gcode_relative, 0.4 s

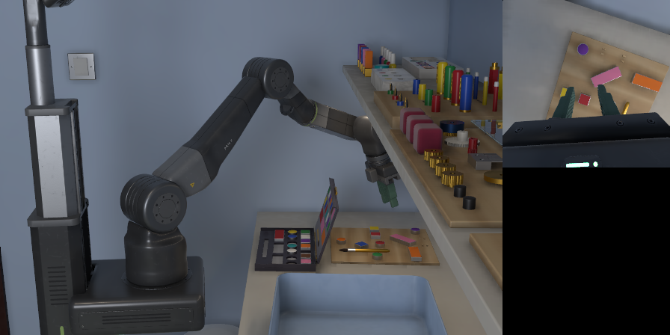R 711 343 119, 28 5 -96, 24 -97 2, 37. Base. Camera 182 -1568 731, 7 97 -25, 100 -7 -2

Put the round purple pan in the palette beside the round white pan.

G91 G1 X70.9 Y18.4 Z-42.4 A0.3 B3.2 C4.0 S37.5
